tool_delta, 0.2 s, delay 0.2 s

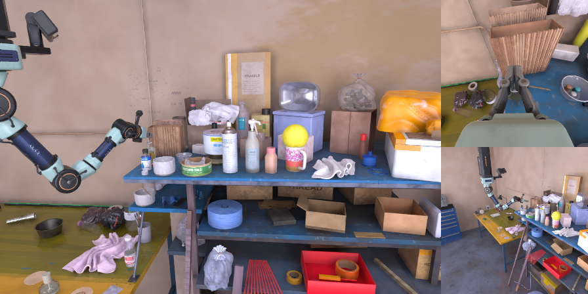R -377 293 1485, 26 32 91, 96 3 -28, 1. Base. Camera 1703, -1 24 97, 100 4 0

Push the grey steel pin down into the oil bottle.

R500501500500500500511 B500500500
